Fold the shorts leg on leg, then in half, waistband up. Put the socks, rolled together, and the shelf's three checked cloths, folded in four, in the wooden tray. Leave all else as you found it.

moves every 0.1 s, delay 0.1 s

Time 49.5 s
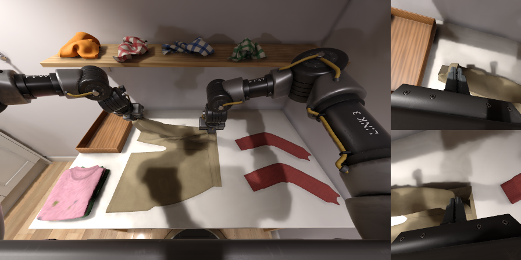C548 R521629365500591541600500500002e575539330 L430616378500584554600500500003e380536311 E500548

Re499495502 Le500492502
Re499495501 Le500492502
R500500500500500501500e499494501 Le500492502
Re499494501 Le500492502
Re498494501 Le500492502
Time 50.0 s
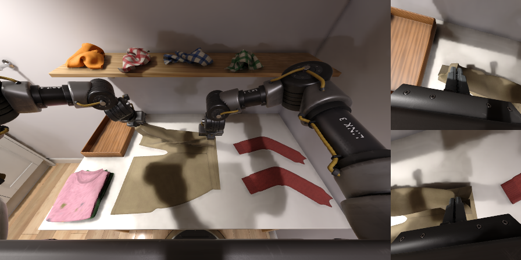C548 R521639365500591541600500500002e574546331 L430627378500584554600500500003e381543312 E500548

Re498495500 Le501491502
Re498495500 Le501491501
Re497494500 Le500493501
Re497494500 Le500492501
Re498495499 Le501492501
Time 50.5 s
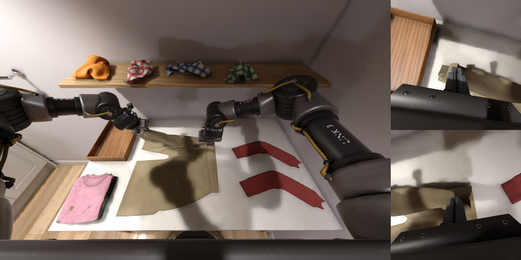C548 R521652365499591541600501500002e573555331 L430639378500584554600500500003e381551313 E500548

Re498495499 Le502492501
Re497495499 Le501493500
R500499500e497494498 Le502492501
Re497494498 Le503491501
Re497494498 Le503491501
